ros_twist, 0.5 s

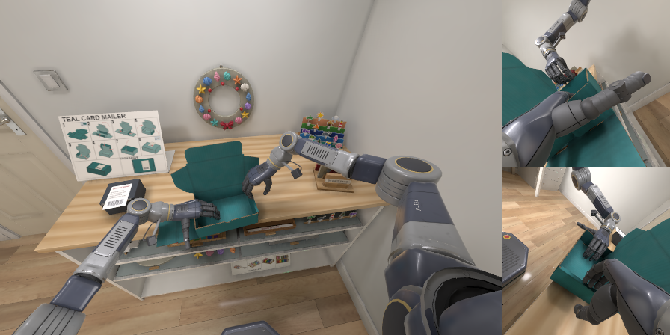R 540 -105 902, 1 3 -100, -13 99 3, 42, tips 15 17 125, 21 75 125, 4 73 123, -13 77 121, -27 79 109. L 504 103 813, 8 -46 -88, -8 88 -47, 62, tips 123 -19 41, 22 -95 125, 10 -96 126, -13 -91 122, -31 -87 110. Base. Camera 111 -12 1431, 74 -11 -67, -15 -99 0

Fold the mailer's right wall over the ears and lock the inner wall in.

right_twist: {linear: {x: 0.000, y: 0.001, z: 0.053}, angular: {x: 0.00, y: 0.00, z: 0.00}}
right_gripper: {position: 0.046}
right_thumb: {thumb_x: 0.000, thumb_y: 0.000, thumb_z: 0.000}
right_index: {index_x: 0.002, index_y: 0.004, index_z: 0.000}
right_middle: {middle_x: -0.002, middle_y: 0.009, middle_z: 0.005}
right_ring: {ring_x: 0.000, ring_y: 0.000, ring_z: 0.000}
right_little: {little_x: 0.000, little_y: 0.000, little_z: 0.000}
left_twist: {linear: {x: 0.000, y: 0.000, z: 0.000}, angular: {x: 0.00, y: 0.00, z: 0.00}}
left_gripper: {position: 0.047}
left_thumb: {thumb_x: 0.000, thumb_y: 0.000, thumb_z: 0.000}
left_index: {index_x: 0.000, index_y: 0.000, index_z: 0.000}
left_middle: {middle_x: 0.000, middle_y: 0.000, middle_z: 0.000}
left_ring: {ring_x: 0.000, ring_y: 0.000, ring_z: 0.000}
left_little: {little_x: 0.000, little_y: 0.000, little_z: 0.000}
cmd_vel: {linear: {x: 0.000, y: 0.000}, angular: {z: 0.000}}
